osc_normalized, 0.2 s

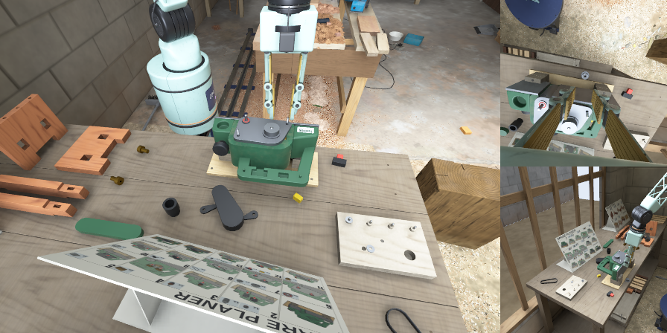R 518 -463 165, 2 -15 -99, 100 5 1, 43. Camera 535 -1018 582, -13 62 -77, 99 16 -4

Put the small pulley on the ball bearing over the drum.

[0.009, 0.031, -0.250, -0.070, 0.001, 0.099, 0.52]
